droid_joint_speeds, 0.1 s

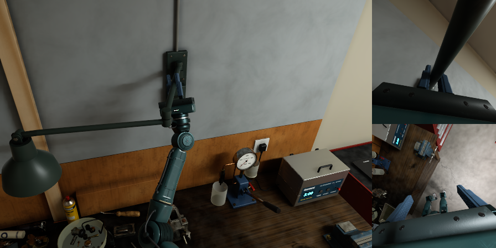R joints 161 40 -112 80 -48 108 47, 377 -232 1436, 28 10 -95, -7 -99 -12, 110. L joints 91 66 -46 69 119 31 128, 497 622 1608, 39 41 83, 35 -89 27, 18. Torso joints 449. Camera -262 216 2009, 75 35 -56, 45 -89 4

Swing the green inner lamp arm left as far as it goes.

[0.00, 0.01, 0.00, 0.00, 0.00, 0.00, -0.01, 0.00, -0.05, -0.06, 0.21, -0.20, -0.23, -0.06, 0.74, 0.88, 0.000]
